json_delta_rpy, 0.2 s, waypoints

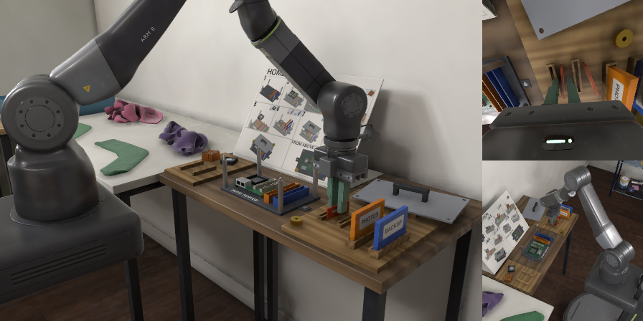R 567 -236 41, 0 0 -100, -2 -100 0, 16. Base. Camera -114 -820 446, 56 76 -32, 80 -60 -2

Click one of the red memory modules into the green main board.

{"arm": {"position": {"x": -0.1, "y": -0.1, "z": -0.6}, "grip": 0.00}, "base": {"forward": -0.1, "left": 0.1, "turn_left": 0.0}}
